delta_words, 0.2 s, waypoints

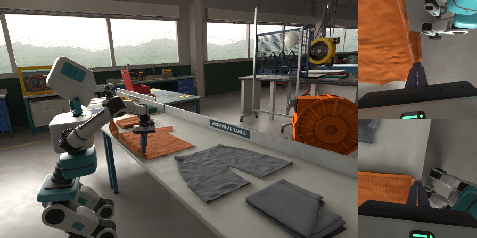R -256 549 1340, -12 99 -7, -84 -14 -52, 5. L -562 439 1750, -5 100 -2, -85 -6 -53, 4. Base. Camera 1417, -1 25 97, 100 5 0

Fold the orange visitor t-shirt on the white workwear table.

R right 8 down 2 away 5 tipnear 2 tipleft 2 open 2 L right 28 down 2 away 19 tipnear 1 tipleft 2 close 4 B500500500
